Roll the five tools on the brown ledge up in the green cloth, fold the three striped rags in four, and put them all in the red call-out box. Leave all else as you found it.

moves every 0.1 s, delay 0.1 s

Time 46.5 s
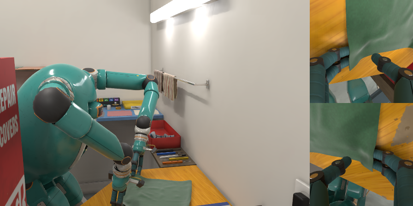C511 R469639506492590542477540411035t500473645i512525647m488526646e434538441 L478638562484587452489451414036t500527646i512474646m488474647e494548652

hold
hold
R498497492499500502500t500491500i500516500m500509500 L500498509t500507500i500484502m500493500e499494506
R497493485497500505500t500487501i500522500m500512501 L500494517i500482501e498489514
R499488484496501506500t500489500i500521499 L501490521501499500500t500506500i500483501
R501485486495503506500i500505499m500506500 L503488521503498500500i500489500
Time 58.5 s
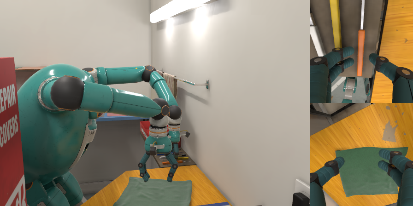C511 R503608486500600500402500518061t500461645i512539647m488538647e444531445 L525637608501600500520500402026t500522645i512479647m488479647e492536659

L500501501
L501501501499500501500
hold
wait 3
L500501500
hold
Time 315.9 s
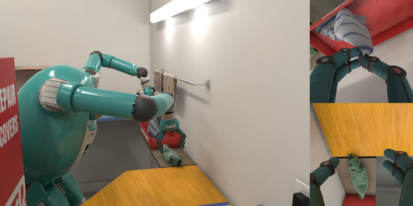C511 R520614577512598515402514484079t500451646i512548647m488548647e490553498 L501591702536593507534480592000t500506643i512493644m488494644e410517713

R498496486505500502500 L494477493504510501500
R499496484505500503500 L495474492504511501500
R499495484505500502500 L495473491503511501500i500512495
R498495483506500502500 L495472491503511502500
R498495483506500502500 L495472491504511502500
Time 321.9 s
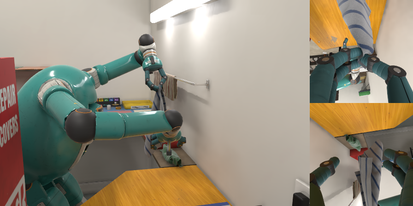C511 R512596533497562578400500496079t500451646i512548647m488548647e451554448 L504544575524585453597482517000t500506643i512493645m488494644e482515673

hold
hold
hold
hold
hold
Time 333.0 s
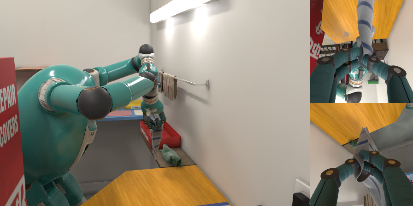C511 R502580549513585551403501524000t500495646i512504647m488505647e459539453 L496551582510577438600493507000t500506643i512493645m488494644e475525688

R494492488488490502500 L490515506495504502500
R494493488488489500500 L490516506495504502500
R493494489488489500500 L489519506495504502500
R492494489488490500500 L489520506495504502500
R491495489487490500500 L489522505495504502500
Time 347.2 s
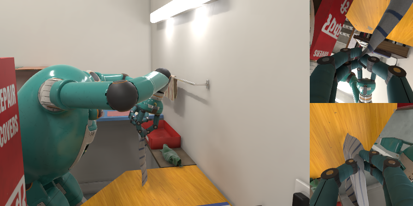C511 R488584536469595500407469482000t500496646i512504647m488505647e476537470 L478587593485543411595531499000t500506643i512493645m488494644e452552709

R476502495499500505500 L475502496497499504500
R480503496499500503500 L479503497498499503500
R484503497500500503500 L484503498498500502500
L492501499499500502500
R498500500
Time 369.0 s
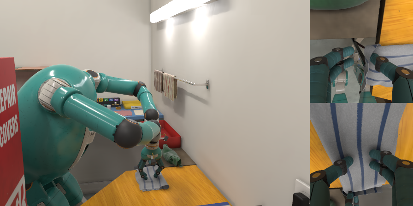C511 R496641562496598520402500483028t500477645i512522647m488522647e479569480 L499641603505597475517474405026t500523646i512479647m488479647e477561685

L498499509
Ri500501500 L498499508
L499500508
L499500507
L498499506499500500500
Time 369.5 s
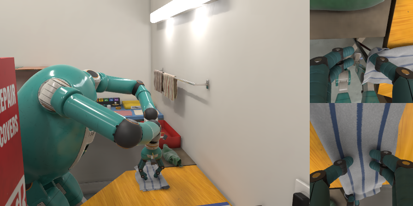C511 R496641562496598520402500483028t500477645i512522647m488522647e479569480 L498641608505597475517474405026t500523646i512479647m488479647e474560689

L498499505
L499499504498499500500
L499499503497499500500
L498498503497499500500
L498498503498499500500
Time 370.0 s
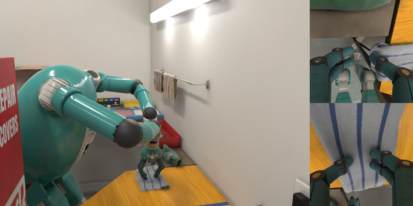C511 R496641562496598520402500483028t500477645i512522647m488522647e479569480 L497640610505596472518471406026t500523646i512479647m488479647e472559692

L498497503498499499500
L498497503497499499500e495494506
L497497502497499500500
L498497502498499500500
L498496501497499499500
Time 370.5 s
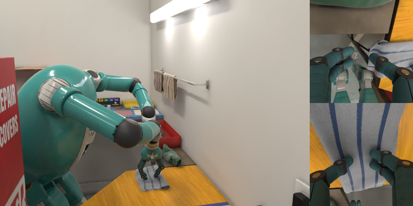C511 R496641562496598520402500483028t500477645i512522647m488522647e479569480 L496639611507594467520467408026t500523646i512479647m488479647e469557696

L498496501497499499500
L498497501498499500500
L499498500499499500500
L499498500499499500500
L499499500
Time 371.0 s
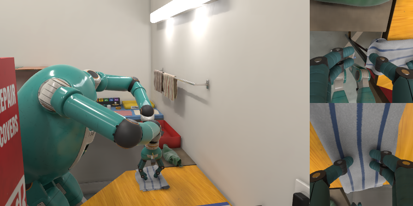C511 R496641562496598520402500483028t500477645i512522647m488522647e479569480 L495637612508593464521463409026t500523646i512479647m488479647e467556698

hold
hold
hold
hold
L499501500498499499500t500503500i500496500m500497500
L497502501495499498500t500507500i500493500m500493500
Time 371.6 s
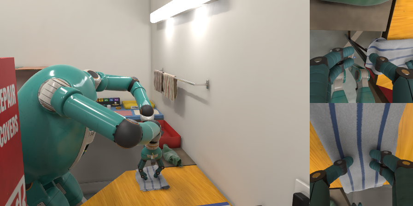C511 R496641562496598520402500483028t500477645i512522647m488522647e479569480 L495637612508593464521463410026t500523646i512479647m488479647e466556698

L495504502492498497500
L493506502490497497500
L492507501489496496500
L492507502488496496500
L491507502487496496500
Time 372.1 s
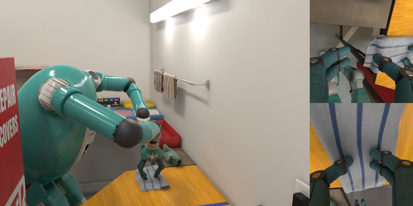C511 R496641562496598520402500483028t500477645i512522647m488522647e479569480 L492639612515586451523449417040t500529646i512473647m488472647e459558704

L492507502487496495500
L491507502487496495500
Ri500500501 L491508502487496495500
L491507501486496496500
L491507501486496496500
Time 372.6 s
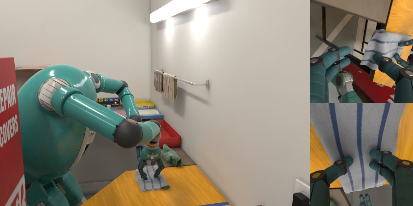C511 R496641562496598520402500483028t500477645i512522647m488522647e479569480 L488643613526570433523428434040t500530646i512472647m488472647e446563710

L492507502488496496500
L493506502490497496500
Ri500501500 L495505501492498497500
L496504500494498498500
L498502501
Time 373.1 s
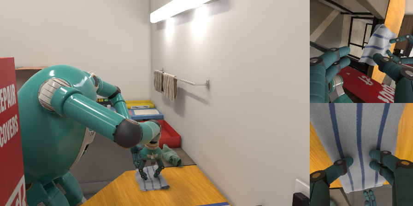C511 R496641562496598520402500483028t500477645i512522647m488522647e479569480 L483645613534552422521415452040t500530646i512472647m488472647e435571712

hold
hold
hold
L501501499498499499500t500507500i500492500m500493500
L501502498497499498500t500510500i500490500m500490500
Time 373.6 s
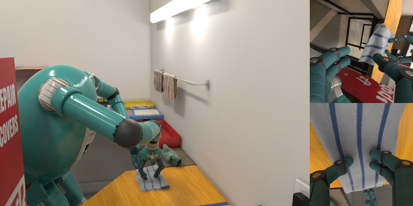C511 R496641562496598520402500483028t500477645i512522647m488522647e479569480 L483646613535550421520413454041t500530646i512472647m488472647e433573712

L501502497495499497500i500491499
L502503496494498497500
L502504496493497497500
L502504496492497496500i500499500
L502504496492497495500
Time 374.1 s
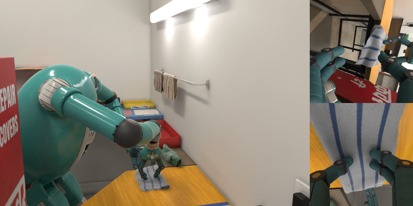C511 R496641562496598520402500483028t500477645i512522647m488522647e479569480 L484647611540539417517408465060t500539646i512462646m488463647e430579710

L502504495492497495500
L502504495491497496500
Ri500500499 L502504495491498496500
L502504496493498496500
L502503496494498497500
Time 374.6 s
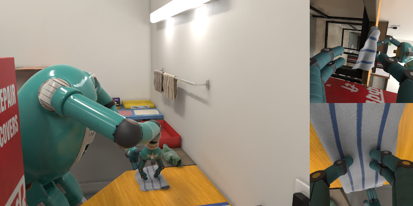C511 R496641562496598520402500483028t500477645i512522646m488522647e479569480 L485649608547521414510402481060t500539646i512462646m488462647e427587707

Ri500501500 L501502497495498497500
L501502498496498498500
Ri500500501
Ri500500501
hold
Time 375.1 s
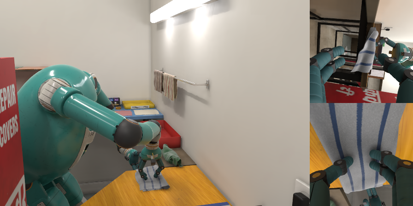C511 R496641562496598520402500483028t500477645i512522646m488522647e479569480 L486650607550514414507401488060t500539646i512462646m488462647e425592704

hold
L500500499
L501500499
L502500498
L503500498
L504500497500499500500
Ri500501501 L504500497
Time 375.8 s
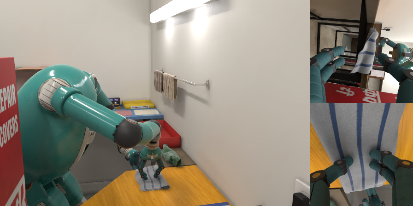C511 R496641562496598520402500483028t500477645i512522646m488522647e479569480 L487649607550514414507401488060t500539646i512462646m488462647e426593703

L504500497500499500500
L505500497
L505500497500499500500
L504500497
L503500496500499500500
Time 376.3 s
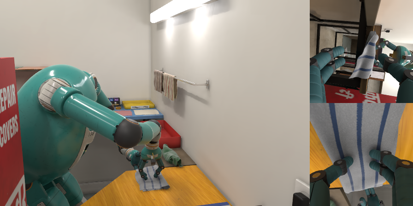C511 R496641562496598520402500483028t500477645i512522647m488522647e479569480 L489650605551514415507401488060t500539646i512462646m488462647e426594702

L504500496
L503500496500499500500
L503500497500498500500
L503500497
L504500496
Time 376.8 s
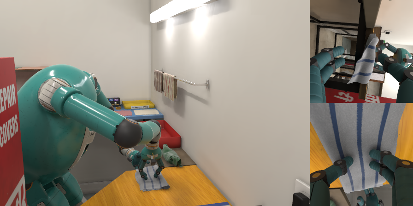C511 R496641562496598520402500483028t500477645i512522647m488522647e479569480 L491650603553514416507401488060t500539646i512462646m488462647e426597701

Ri500501500 L504500496500499500500
L503500496
L502500496500499500500
L503500496500499500500
L502500495
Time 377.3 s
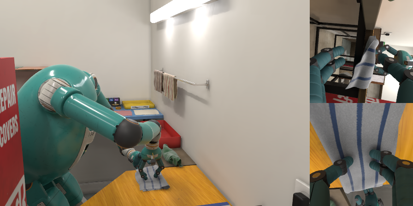C511 R496641562496598520402500483028t500477645i512522647m488522647e479569480 L493650601555514417508401489060t500539646i512462646m488462647e426599699

L503499495
L503499495
L503499495
L502499495
L502498496
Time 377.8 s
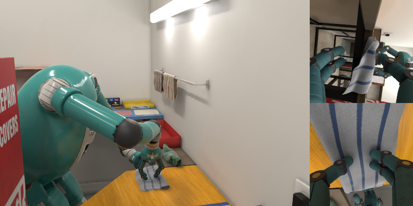C511 R496641562496598520402500483028t500477645i512522647m488522647e479569480 L494649598555514418508401489060t500539646i512462646m488462647e426600697

L501498497
L501498498
L500498499
L500497500
L500496501
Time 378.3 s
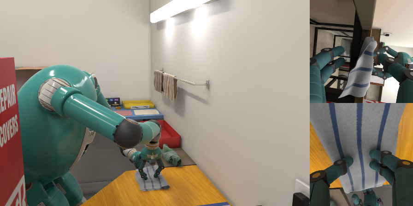C511 R496641562496598520402500483028t500477645i512522647m488522647e479569480 L495648597555514418508401489060t500539646i512462646m488462647e426601697

L500495501
L500495500
hold
hold
hold
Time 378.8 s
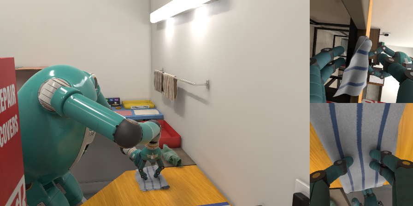C511 R496641562496598520402500483028t500477645i512522647m488522647e479569480 L495646597555514418508401489060t500539646i512462646m488462647e425600698

L500499500
L500496500
L500495501
L500495501
L500494500
L500494500
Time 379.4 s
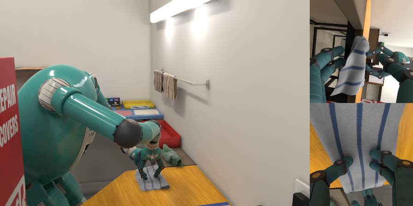C511 R496641562496598520402500483028t500477645i512522647m488522647e479569480 L495644597555514418508401489060t500539646i512462646m488462647e425599698

L500495501
L500495501
L500494500
L500494500
Ri500501501 L500494500
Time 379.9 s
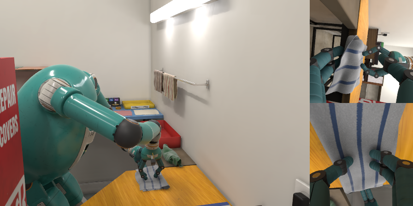C511 R496641562496598520402500483028t500477645i512522647m488522647e479569480 L495641597555514418508401488060t500539646i512462646m488462647e424598699

L499494501
L499494501
L500495501
L500496500
L499497500
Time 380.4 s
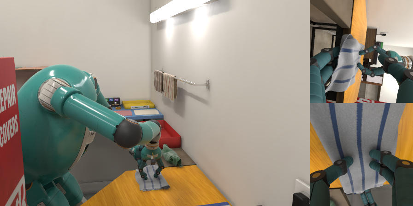C511 R496641562496598520402500483028t500477645i512522647m488522647e479569480 L494638598555514418508401489060t500539646i512462646m488462647e423597700

L499497501
Ri500501500 L499498501
L499498500
L498499500
L497499500
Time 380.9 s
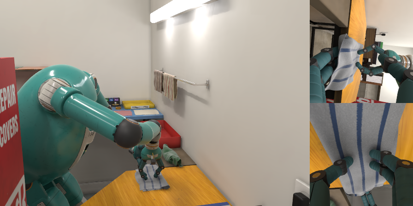C511 R496641562496598520402500483028t500477645i512522647m488522647e479569480 L494636598555514418508401488060t500539646i512462646m488462647e422597701

L496499499
L495499499
L495500499
L495500499
L494500499
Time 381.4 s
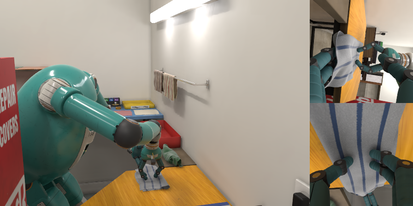C511 R496641562496598520402500483028t500477645i512522647m488522647e479569480 L492636598555514418508401488060t500539646i512462646m488462647e420597701

L494500499
L494499499
L495499499
L496500500
L496500500
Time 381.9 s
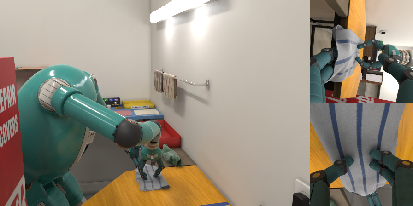C511 R496641562496598520402500483028t500477645i512522647m488522647e479569480 L489636597555514418508401488060t500539646i512462646m488462647e417598701

hold
hold
hold
L500502499t500495499i500505500m500505499
L500504500
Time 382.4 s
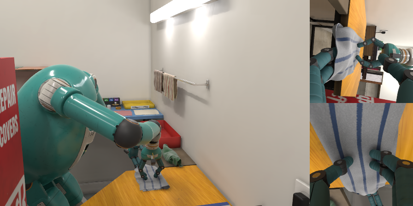C511 R496641562496598520402500483028t500477645i512522647m488522647e479569480 L488636597555514418508401489060t500539646i512462646m488462647e416598701

L500504500t500495500i500505500m500505500
L500504500t500495500i500505500m500505500
L500504500t500495500i500505500
L500504500t500495500i500505500m500505500
L500503500t500495500i500505500m500505500
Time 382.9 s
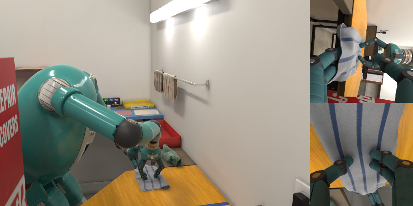C511 R496641562496598520402500483028t500477645i512522647m488522647e479569480 L488638597555514418508401489045t500532645i512469647m488469646e417598701

L500503500t500495500i500505500m500505500
L501504500t500495500i500505500m500504500
L501504500t500495500i500505500m500504500
L500503500t500495500i500505500m500504500
L500504500t500495500i500505500m500504500
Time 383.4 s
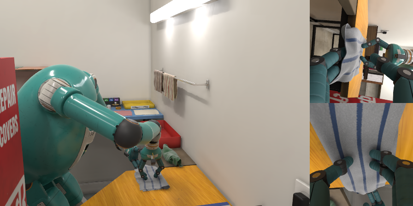C511 R496641562496598520402500483028t500477645i512522647m488522647e479569480 L488640597555514418508401489029t500523645i512477647m488476646e418599700

L500504500t500495500i500505500m500504500
L500504500t500495500i500505500m500504500
L500504500t500495500i500505500m500504500
L500504500t500495500i500505500m500504500
L500503500t500495500i500505500m500504500
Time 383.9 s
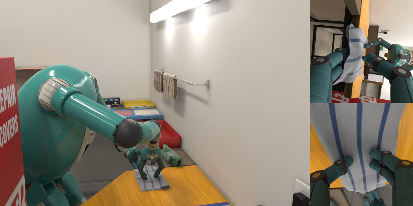C511 R496641562496598520402500483028t500477645i512522647m488522647e479569480 L488642597555514418508401489015t500516645i512484647m488482646e419599700

L500503500t500495500i500505500m500504500
Lt500495500i500505500m500504500
L500501500t500495500i500505500m500504500
Lt500495500i500505500m500504500
Lt500495500i500505500m500504500
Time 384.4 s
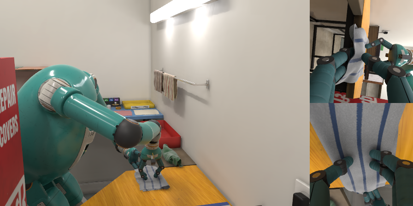C511 R496641562496598520402500483028t500477645i512522647m488522647e479569480 L488643597555514418508401489003t500509645i512491647m488487646e419599700

Ri500501501 Lt500495500i500505500m500505500
Lt500494500i500506500m500505500
Li500507499m500506500
Lt500498499m500506500
Lm500507499
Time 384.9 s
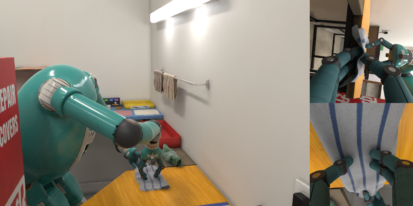C511 R496641562496598520402500483028t500477645i512522647m488522647e479569480 L488643597555514418508401489000t500505647i512494649m488492648e419599699

Lt500495498i500505498m500504498
Lt500487495i500509496m500508496
Ri500501500 Lt500480490i500515492m500513493
Lt500477486i500519490m500517491
hold
Lt500478487
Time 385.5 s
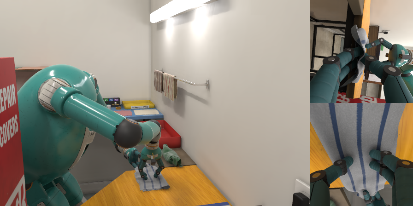C511 R496641562496598520402500483028t500477645i512522647m488522647e479569480 L488643597555514418508401489000t500504646i512497648m488493647e419599699

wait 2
R500500500
R500499500
R500497500 L501500500
R500495500
R500494500 L500500500500499500500
R500494500i500499500 L500500501
R500495500
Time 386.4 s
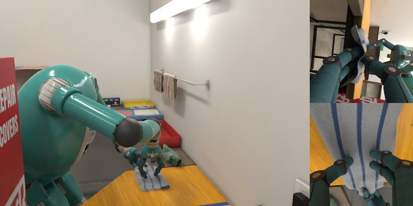C511 R496639562497598520402500483028t500477645i512523647m488522647e479568480 L488643597556514418508401489000t500504646i512497648m488493647e419600699

R500497500 L501499501
R500498501
L501500501
L500500503
R500500501 L500500504
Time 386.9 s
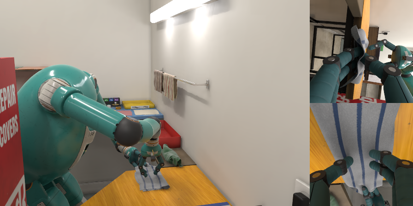C511 R496637562496598520402500483028t500477645i512522647m488522647e479567480 L488643598556514418508401489000t500504646i512497648m488493647e419599700

L500500504
R500499501 L500500504
R500499502 L500500505
L499500505
R500500502 L499500506
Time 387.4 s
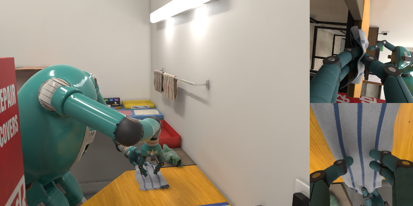C511 R496637563496598520402500483028t500477645i512522647m488522647e479567480 L488643600556514418508401489000t500504646i512497648m488493647e419598701

L499500507
R500500502 L500500507
R499500502 L500500507
R499500502 L499500508
R499500502 L499499507
